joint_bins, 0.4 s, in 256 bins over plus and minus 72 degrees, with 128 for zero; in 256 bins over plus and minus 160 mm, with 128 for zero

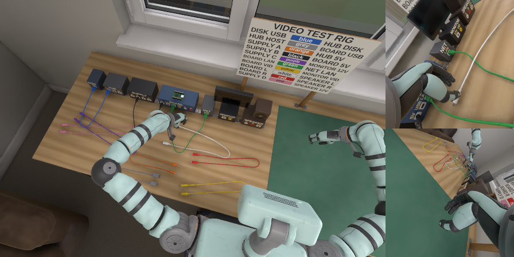R joints 83 72 -46 81 147 -96 -35, 606 -262 852, 6 0 -100, 0 100 0, 24, tips 13 22 104, 20 58 105, 6 57 105. L joints -35 122 39 102 129 -33 -7, 557 363 804, 0 0 -100, -87 50 0, 21, tips 13 -23 105, 20 -57 106, 5 -56 106. Torso joints 90. Base. Camera 165 187 1792, 36 10 -93, 25 -97 -1

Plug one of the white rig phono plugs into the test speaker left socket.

128 128 128 128 128 128 128 75 128 128 128 128 128 128 128 128 128 139 127 119 129 109 128 158 66 128 128 128 128 128 128 128 128 128 128 128 128 128
